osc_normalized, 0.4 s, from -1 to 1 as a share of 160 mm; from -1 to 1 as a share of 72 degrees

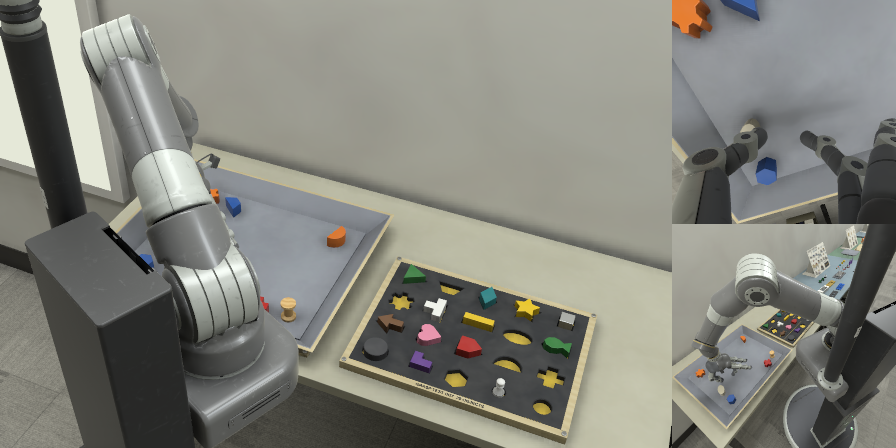R 313 499 886, 0 -4 -100, 5 -100 4, 44, tips 0 -35 176, 30 122 159, 0 32 178, -30 125 157. Base. Camera -369 -734 2042, 52 57 -64, 75 -66 2

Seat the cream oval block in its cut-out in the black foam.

[-0.167, 0.300, -0.046, -0.001, -0.005, -0.018, 0.43, 0.000, 0.000, 0.000, 0.000, 0.000, 0.000, 0.000, 0.000, 0.000, 0.000, 0.000, 0.000, 0.000, 0.000, 0.000]
